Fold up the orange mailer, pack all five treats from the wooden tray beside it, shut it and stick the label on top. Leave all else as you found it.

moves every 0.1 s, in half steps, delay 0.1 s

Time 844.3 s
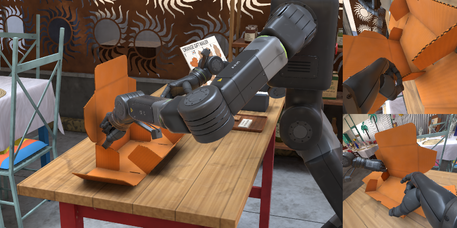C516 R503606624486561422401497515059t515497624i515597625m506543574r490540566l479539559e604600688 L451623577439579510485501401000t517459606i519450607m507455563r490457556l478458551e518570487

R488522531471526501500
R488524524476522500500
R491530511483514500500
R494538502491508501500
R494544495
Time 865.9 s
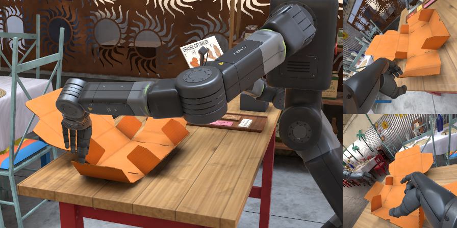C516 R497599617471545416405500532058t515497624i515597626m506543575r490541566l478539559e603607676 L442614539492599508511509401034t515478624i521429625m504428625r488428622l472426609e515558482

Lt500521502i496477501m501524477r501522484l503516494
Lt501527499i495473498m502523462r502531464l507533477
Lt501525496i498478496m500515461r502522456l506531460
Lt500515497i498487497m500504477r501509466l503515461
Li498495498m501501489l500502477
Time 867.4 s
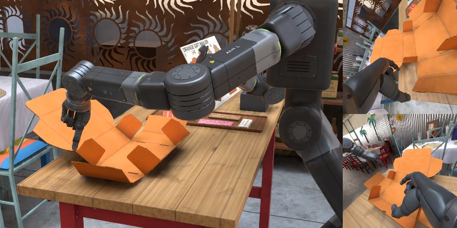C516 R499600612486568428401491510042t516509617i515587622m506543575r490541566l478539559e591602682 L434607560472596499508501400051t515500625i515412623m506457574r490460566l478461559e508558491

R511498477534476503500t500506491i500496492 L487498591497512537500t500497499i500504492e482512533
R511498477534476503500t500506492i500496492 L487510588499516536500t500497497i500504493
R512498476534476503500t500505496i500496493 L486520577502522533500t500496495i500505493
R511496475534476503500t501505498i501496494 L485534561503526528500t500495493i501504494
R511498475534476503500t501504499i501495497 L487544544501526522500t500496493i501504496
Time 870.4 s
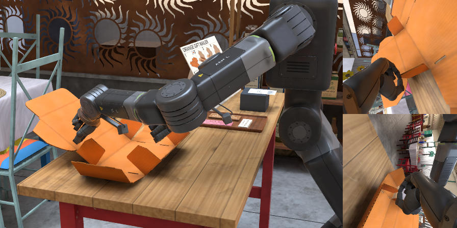C516 R489615564439572532454500411000t518540606i520551608m507543574r490541566l478539559e541581648 L429622585440579512481500402000t517460607i519448609m506457574r490460566l478461559e506569503

R481526494500496503500t502518488i503484488m500500497r500500497l501500497 Lt502486490i503515489m500500497r500500497
R490514503t503517488m500500497r500500497l500500498 Lt503482488i504517487m500500497r500500497l501500497
Rt503517488m500500497r500500497l500500498 Lm500500497r500500497l501500498
Rm500500497r500500497l500500498 Lm500500497r500500497l501500498
Rm500500497r500500497l500501498 Lm500500497r500500497l500500498
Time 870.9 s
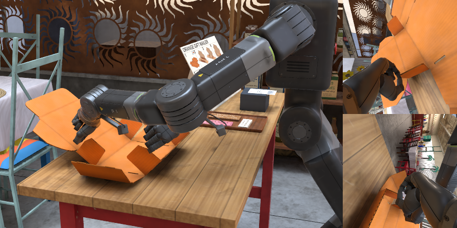C516 R485619563436571531456500410000t517541606i520550607m507543569r490541561l479540555e541583647 L429622585440579512481500402000t517459606i519450607m507457570r490460562l479460556e506569503

Rm500500497l500501498 Lm500500497r500500497l500500498
Rm500500497r500501497l500501498 Lm500500497r500499497l500500498
Rm500500497l500501498 Lm500500497r500499497l500499498
R503496500m500501498l500501498 L503496500m500500497l500499498
Rm500501498r499501499 Lr500499498
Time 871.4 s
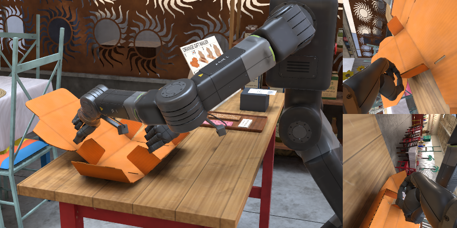C516 R485619563437571531456500410000t517541606i520550607m507543564r490541557l478541552e541583647 L429622585440579512481500402000t517459606i519450607m507456565r490460558l478460553e506569503

Rm500501499 Lm500499498r500499499l500499499
Rm500501499r500501499 Lr500499499l500499499
R504498502r500501499 Lm500499499r500498499
hold
R501502502 L506500498
R497506500 L512502493
R493506500 L513504491
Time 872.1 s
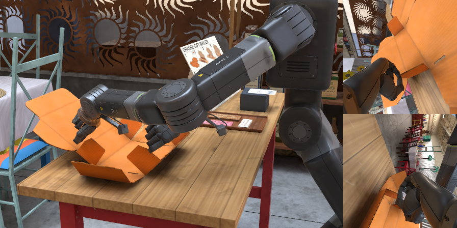C516 R485620563437571531456500410000t517541606i520550607m507545562r490543556l478542551e542583646 L430622584440579512481500402000t517459606i519450607m507455563r490457556l478458551e507569502

R486502505 L509502496
R478498511 L506500501
R469498515 Lt503485490i503514490
R461500518 Lt502489493i502511493m500499499r499499499l500499499
R456504522 L503500500t502492495i502508495
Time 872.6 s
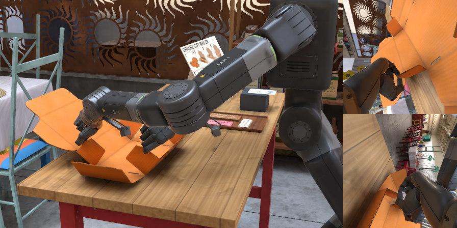C516 R480620564436571531456500410000t517541606i520550607m507545562r490543556l478542551e540582647 L431623583439579512481500402000t517459606i519450607m507455563r490457556l478458551e507570501

R456510522 Lt501492495
R460516519 Ll501501500
R472520516 Lm500501501
R483522510
R495520506 Lt502490494i502510494r500500501
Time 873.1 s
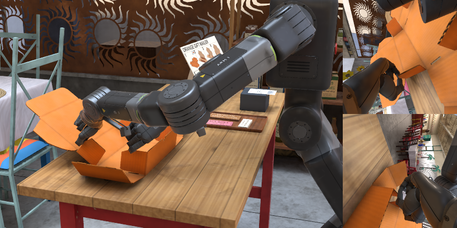C516 R470622568436571531456500410000t517541606i520550607m507545562r490543556l478542551e539580648 L431623583440579512481500402000t517460606i519450607m507455562r490456555l478458550e507570501

Lt502488492i503512492
Lt502486491i503513491
Lt503484490i504515489
Lt503483488i504516488
L503498500t503482488
L506498501
L509500499
L510500497
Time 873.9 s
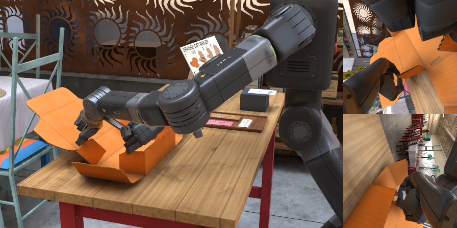C516 R469623568436571531456499410000t516541606i520550607m507545562r490543556l478542551e539580647 L431623583439579512481500402000t517459606i519450607m507455563r490457556l478458550e507570501

L512500496
L520498493
L529496492
L536494489
L541494485
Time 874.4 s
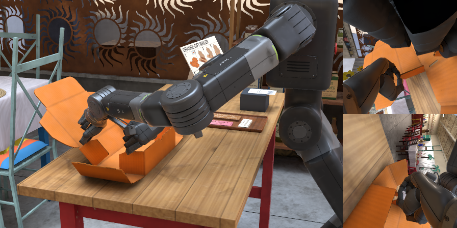C516 R469623568436571531456499410000t516541606i520550607m507545562r490543556l478542551e539580647 L436621582439578512481500402000t517459606i519450607m507455563r490457556l478458550e509569497

L545496484
L544498485
L529500492
hold
hold
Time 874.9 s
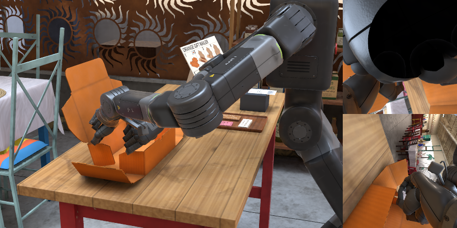C516 R469623568436571531456499410000t516541606i520550607m507545562r490543556l478542551e539580647 L443620579439579512481500402000t517459606i519450607m507455563r490457556l478458550e513567491

R516506501 L514502499
R526500501e500502507 L526506496e508492484
R536496496 L532508494
R541496492 L527510493
R543496488 L521510495
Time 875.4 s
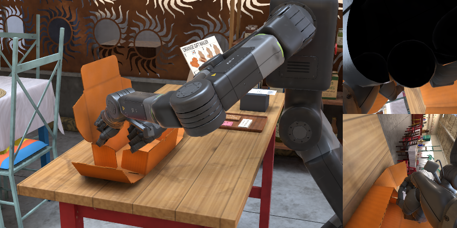C516 R474621567436571531456499410000t516541606i520550607m507545562r490543556l478542551e540580648 L448622577439579512481500402000t517459606i519450607m507455563r490457556l478458550e515566488

R543498488 L518512494
R541500488 L514512495
R542500487 L509510499
R542494487 L507512500
R539486489
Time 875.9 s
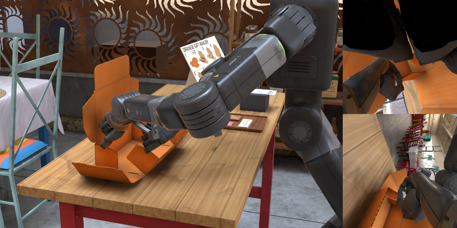C516 R485620563436571531456500410000t516541606i520550607m507545562r490543556l478542551e542584647 L450623577439578512481501402000t517459606i519450607m507455563r490457556l478458550e516567486

R542478499496506495500e514514495
R544472513492514489500
R549468526489522481500
R552468534485526476500
R554468537484528475500e509512509
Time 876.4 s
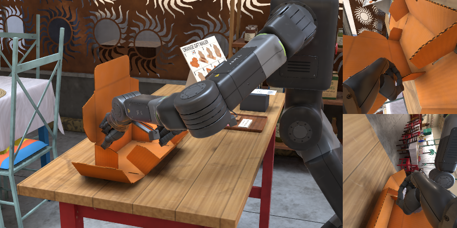C516 R496614567449579532445499416000t516541606i520550607m507545562r490543556l478542551e546587648 L451623577439578512481500402000t517459606i519450607m507455563r490457556l478458550e516566486

R550472535485528476500e497496512
R532480524491520484500e490488507
hold
R501498504
hold
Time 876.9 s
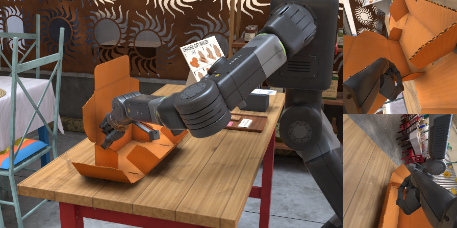C516 R504610571462587532434500424000t516541606i520550607m507545562r490543556l478542551e545587650 L451623577439578512481500402000t517459606i519450607m507455563r490457556l478458550e516566486

hold
hold
hold
R498500501
R497500502
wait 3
R501494519488508494500t504517489i503485489e493490525
R503490538476516488500t503508501i500494502m500499503r500499502l500499501e500492547
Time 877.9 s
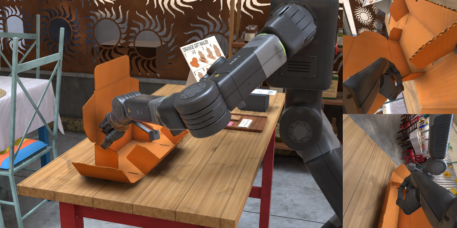C516 R503611571462587532434500425000t516541606i520550607m507545562r490543556l478542551e545586652 L451623577439578512481500402000t517459606i519450607m507455563r490457556l478458550e516566486

R504486549470520482500t499483516i496521517m500498507r500498506l501499503e514502557
R505486551469520481500t498462518i496540518l501498507
R506486550470520482500t498459512i495543510l500499504
R504488549470522482500t500472503i499527501m499500506r500500502
R505488548470522482500t500487500r500500502l500500502
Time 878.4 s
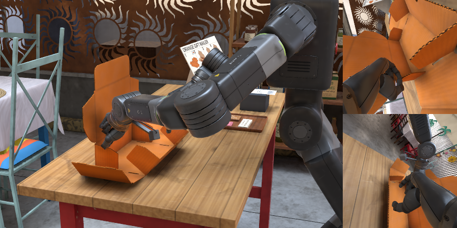C516 R505608582479597514422492438048t514504625i514591626m507543569r490541562l478540556e551589665 L451623577439578512481500402000t517459606i519450607m507455563r490457556l478458550e516566486

R504488549470522482500r500500502
R505488551468520484500t500498500r500500502
R505490551468520484500r500500502l500500501
R505490551470520482500r500500502
R504490549470520482500
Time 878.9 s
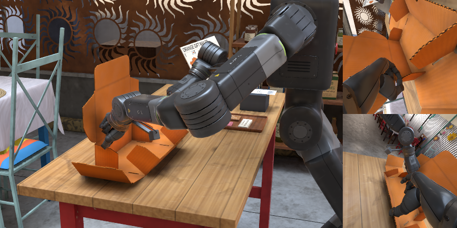C516 R507605593494599489411490456058t515497625i515596625m506543574r490541565l478540558e562593676 L451623577439578512481500402000t517459606i519450607m507455563r490457556l478458550e516566486

R505490548470520482500l501499501
R506492550471520484500
R504492549469522485500
R502494548469522485500
R501496546469522488500e556502536
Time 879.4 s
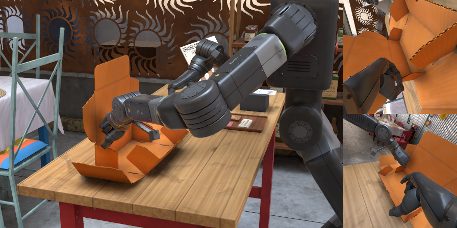C516 R509603604504593464404494474058t515496625i515596625m506543574r490541566l479539560e575595685 L451623577439578512481500402000t517459606i519450607m507455563r490457556l478458550e516566486

R500500544469520491500e559502534
R497504544468522494500
R495506541466522495500
R494508539468522496500
R493512537467522499500
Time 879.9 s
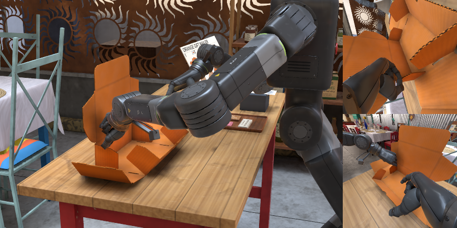C516 R508603613501580439400496494058t515496625i515596625m506543574r490541566l479539560e591596691 L451623577439578512481500402000t517459606i519450607m507455563r490457556l478458550e516566486

R491514536467524502500
R490516534468526504500
R489516533468526504500
R489516533468526504500
R489516533468524504500
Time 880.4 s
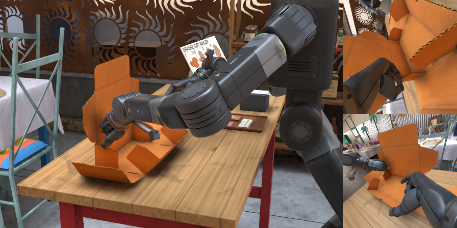C516 R506606621485560421401496516058t515496625i515596625m506543574r490541566l479539560e606599690 L451623577439578512481500402000t517459606i519450607m507455563r490457556l478458550e516566486

R489516533468524504500
R488520528472522503500
R490524520477518502500
R491532509484512502500
R494540499490506500500
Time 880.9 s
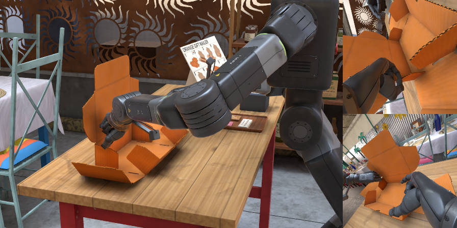C516 R503610628469540414406499534058t515496625i515596625m506543574r490541566l479539560e615601686 L451623577439578512481500402000t517459606i519450607m507455563r490457556l478458550e516566486

R494544492
R494542492
R495526494
R498510497500502500500
hold
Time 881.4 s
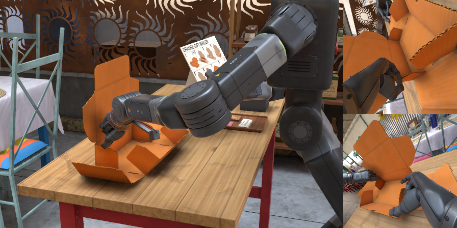C516 R502618626467537413406500535058t515496625i515596625m506543574r490541566l479539560e614602684 L451623577439578512481500402000t517459606i519450607m507455563r490457556l478458550e516566486

hold
hold
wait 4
R484506505
R469510508500498500500
R459506512
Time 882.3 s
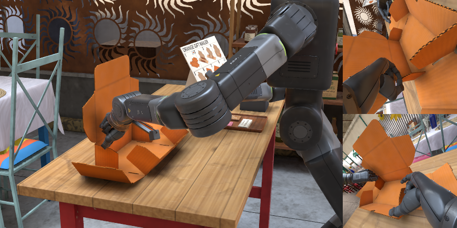C516 R500619626467537413407500536059t515496625i515596625m506543574r490541566l479539560e612602685 L451623577439578512481500402000t517459606i519450607m507455563r490457556l478458550e516566486

R457500516
R459500518
R460502517
R460506517t499502500
R462508515
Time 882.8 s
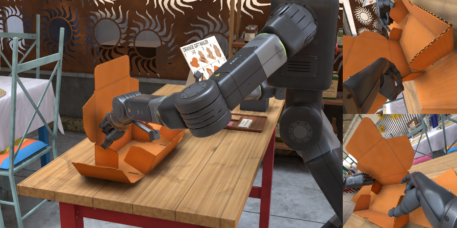C516 R490620630467537413406500535060t517495624i515596625m506543574r490541566l479539560e602600688 L451623577439578512481500402000t517459606i519450607m507455563r490457556l478458550e516566486

R467514512t497503500
R475516510
R485512506t495503500
hold
Rt494503500
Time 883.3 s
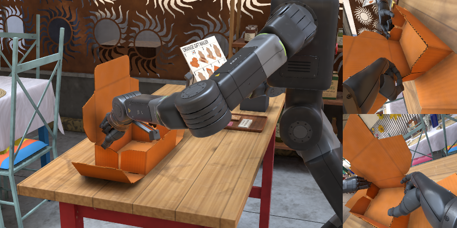C516 R484622632467537413406500535058t518496624i515595625m506543574r490541566l479539560e596598690 L451623577439578512481500402000t517459606i519450607m507455563r490457556l478458550e516566486

Rt493503500
Ri500502500
Rt492502500i499503500
hold
R498508501t492501500
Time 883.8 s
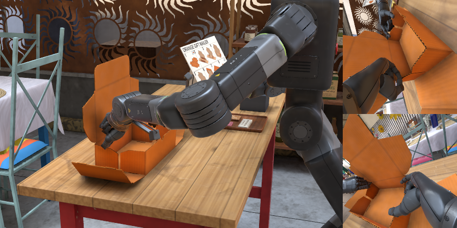C516 R484622632467537413406500535057t517498624i515596626m506543574r490541566l479539560e596598690 L451623577439578512481500402000t517459606i519450607m507455563r490457556l478458550e516566486

R498510501
R497512502t492500500i499502499
R498514504
R498514504t491500500
Rt491500499i498505499
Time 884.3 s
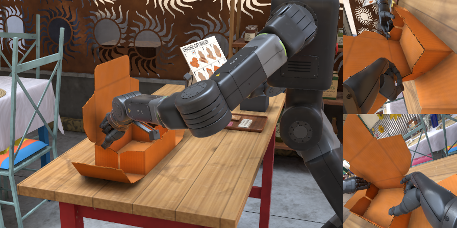C516 R483622632467537413406500535056t517498625i516594626m506543574r490541566l479539560e595598690 L451623577439578512481500402000t517459606i519450607m507455563r490457556l478458550e516566486

hold
Rt496501500i498499500
Rt498507501i499491501m501500498r500500498l500501498
Rt498514502i499485501m501500497r500500497l501500497 L500508500
Ri499487500m500500497l501500497 L497492500
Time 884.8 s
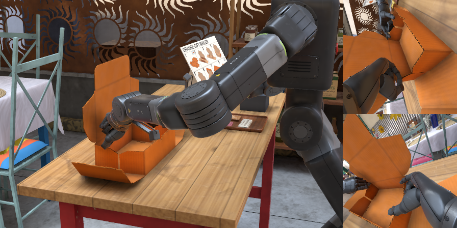C516 R483623633467537413406499535052t518500626i517591627m506543573r490541565l479539558e595598690 L451623577439578512481500402000t517459606i519450607m507455563r490457556l478458550e516566486

Ri498491500m500500497r500500497l501500497 L495472496498500497500
Rt497502499i498499500m500500497r500500497 L491454481499502491500
Rt498498499i498504500m500500497l500500498 L493448463500504483500
Rt498495498i498506499m500500497r500500497l500500498 L495452442501508474500
Rt497493499i498506499m500500497l500501498 L497454431502510469500
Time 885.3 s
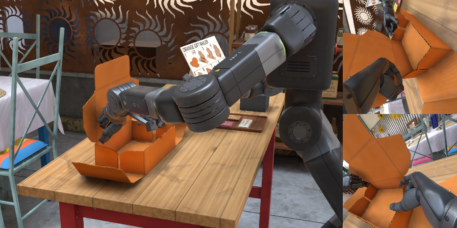C516 R483623633467537413406499535041t518508626i517586627m506543568r490540561l479539555e595598690 L450615571446583512479501402000t517459606i519450607m507455563r490457556l478458550e516560483

Ri498506499m500501498r500501499l500501499 L495454425501512464500
Rt496495499i498505499m500501501r500501501l500501501 L497458431503510466500
Rt496496499m500500503r500501502l500500502 L497472455502508476500
Rt496496499i498502499m500500504r500500503l500499503 L500488483
R506512498i498502500
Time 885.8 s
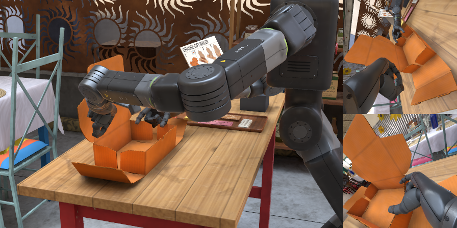C516 R483622633467537413407499535053t520501625i518594626m506544568r490541561l479540555e595598690 L450607556469593518473509404000t517459606i519450607m507455563r490457556l478458550e516556480

Rm500500502r500500502l500499502
Rt495498500i497501500m500500502r500500502
Rl500500502
Rm500500502 L498500501
Rt495500500i497499500
Rt495503500i497496500m500500499r500500499l501500499 L497500502
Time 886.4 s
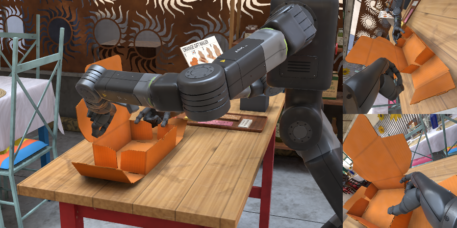C516 R483622633467537413407499535056t520499625i518596626m506544573r490541564l478539558e595598690 L450607556469594517473509404000t517459606i519450607m507455563r490457556l478458550e516556481

Rt495504500i497494500m500500497r500500498l501501498
Rt495505500r500500497 L500500503
Rt495501500i497498500m500500497l500500498
Rt495499500i497501500l500500498
Rt495497500i497502500m500500499l500500499 Lt502485491i503513491
Rm500500501 Lt503487495i501510498m500501503r500501500
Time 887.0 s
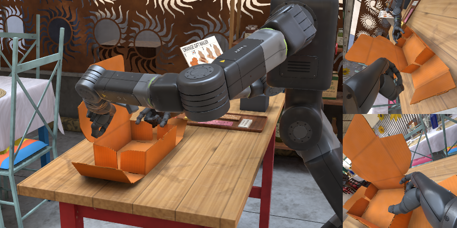C516 R483623633467537413407499535052t520502626i517593626m506544568r491541561l479540555e595598690 L450607556469594517473509404000t517459606i519450607m507455563r490457556l478458550e516556481

Rr499500501l500500501 Lt502502511i498491514m499502524r500506511l501503504
Lt499528518i498463519m497479552r499500541l503507524
Lt493547514i500453513m497445556r496461564l500490549
Lt498545506i503459503m498444536r498433551l494451551
Lt500527498i503478497m500464510r499438522l490434527
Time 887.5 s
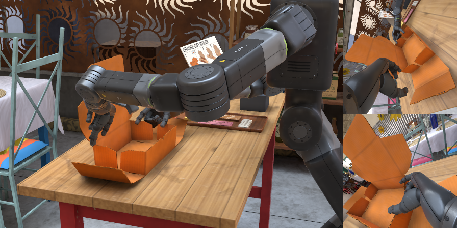C516 R483623633467537413407499535054t520501626i517594626m506544569r490541562l478540556e595598690 L450607556469594517473509404078t513500626i519404627m504412625r488426621l478449601e516556481

Lt502512497m501484499l494453504
Li501497499m500490500r500489498l498477494
Lt499500500i501500500m500498500r500498499l501497499
Rt496504500i498495500 L503502483505494494500t500489501i500506500m500510500r500506500l501516504
Rt496505500i498494500m500500497r500501498l500501498 L506508454511488485500t500483502i500511501r500512500l500506503
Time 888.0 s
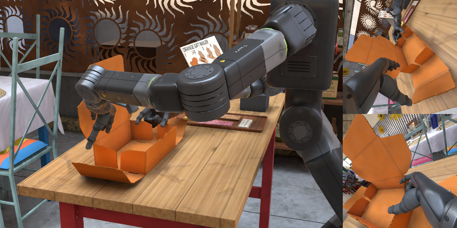C516 R483623633467537413407499535053t520501626i518593626m506544569r490541562l478540556e595598690 L450607556470594518474510404095t515508624i521398626m504400625r488396622l472405606e516556480

Rr500501497 L510514429517482475500t500485501i500511500m500512500r500512500l500503502
Rt496501500i498499500m500500497l501501498 L512516422517482473500t500488500i500511500m500512500r500511500l500503501
Rt495498500i497502500l501500499 L512518422519482471500t500489500i500510500m500512500r500512500l501510501
Rt495496499i497503499m500500501l501499500 L512518425518482474500t500490500i500511500m500512500r500512500l500512501
Rt495496499i497503499m500500502r500500501l500499501 L511518423518480474500t500496500i500510500m500505500r500511500l500504500
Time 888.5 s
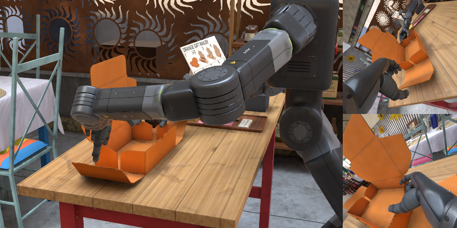C516 R483623633467537413407499535050t520503626i517591626m506544566r490541559l479541554e595598690 L454611537487595529493528404054t515487625i521417626m504419625r488416622l473418609e524556474

Rt495496499i498503499m500500503r500500502l500499502 L512516422517480473500t500498500i500504500m500504500r500505500l500503500e518496484
Rm500500503r500499503l500499502 L509512441514486478500t500502500m500501500r500503500e511496492
Ri498502500m500500503r500499503l501499502 L504506472t500492499i500504499m500503499
Rt495497500l501500502 Lt500498500i500502500m500501500
Rm500500502r500500502 Lt500494500i500504500m500502500
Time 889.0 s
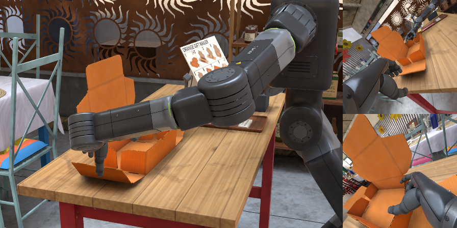C516 R483622633467537413407499535055t520500625i518596626m506544571r490540563l479539557e595598690 L456614526497593537506538408043t515482624i521424625m504424625r488422622l473421609e526556472

Rl500500501 Lt500502500i500499500m500499500
Rt495502500i497497500 L500506503502498499500
Rt495507500i497492501m500500499r500500499l500500499 L500534503507498500500m500499500
Rt496511500i498488501m500500497r500500497l501500498 L500564503514500502500
Rt496508500i498491501 L501582504518502501500
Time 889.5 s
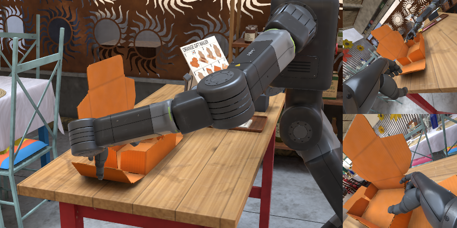C516 R483623633467537413406499535047t520505626i517590627m506544571r490540563l479539557e595598690 L456620526497591542507542409045t515483624i521423625m504423625r488422622l473421609e526560474

Rt495501500i498498500m500500497r500500497l501501498 L502578506518500501500
Rt495496500i498504500m500500497r500500497l500500498 L505558516513500501500e500560537
Rt495494499i498505499r500501498l500501498 L508534524508500501500e509544523
Rt496495499i498505499r500501500 L511508529e512522506
Rt496495499i498504499m500500502r500501502l500500501 L511490529503500500500
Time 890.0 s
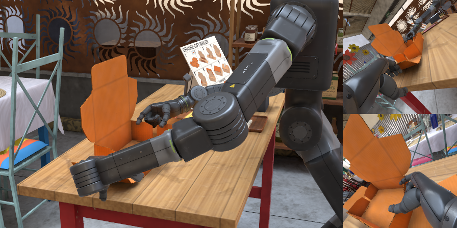C516 R483623633467537413407499535050t520503625i517591627m506544567r490541559l479540554e595598690 L457632530496586551506551414045t515484624i521423625m504423625r488422622l473421609e526572481

Rm500500503l500499502 L512480533503500500500
Ri498502499m500500503r500500503l500499503 L512480533
Rt495497500m500500503 L513480538
Rr500499502l501500502 L514480539
Ri497501500m500500502 L515480541
